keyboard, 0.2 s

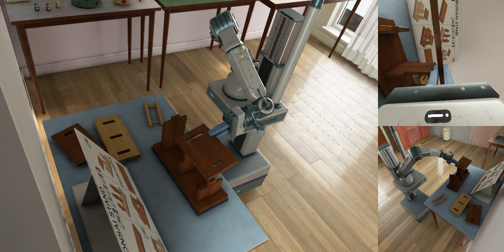R 176 718 717, -83 20 -53, -17 -98 -11, 11. Base. Camera 939, 9 69 72, 99 -14 0

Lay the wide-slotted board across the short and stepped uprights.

> f10 x11
